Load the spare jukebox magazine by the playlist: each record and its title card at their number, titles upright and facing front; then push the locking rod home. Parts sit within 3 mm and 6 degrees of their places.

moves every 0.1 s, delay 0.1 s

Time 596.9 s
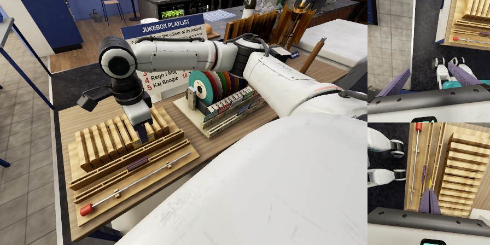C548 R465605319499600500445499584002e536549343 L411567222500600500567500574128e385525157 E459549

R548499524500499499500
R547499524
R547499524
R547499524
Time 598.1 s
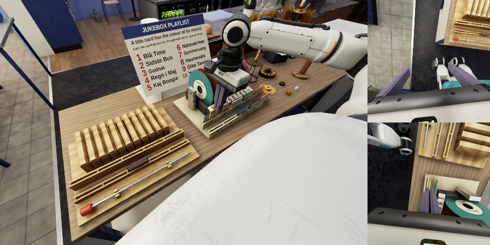C548 R531603353500600499443501582002e598541324 L411567222500600500567500574128e385525157 E459549

R542503521501500500500
R530509515
R517516509
R507524504
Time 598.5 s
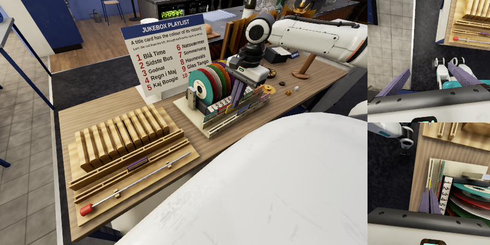C548 R546606361499600500443500582002e606538316 L411567222500600500567500574128e385525157 E459549

R502528501
R500525500
R500519500
R500511500
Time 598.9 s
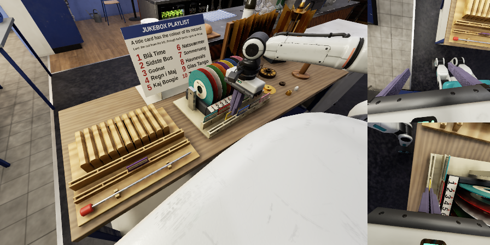C548 R547617361500600500443500582002e606538316 L411567222500600500567500574128e385525157 E459549

hold
hold
hold
R499504500500499500500
R499509500
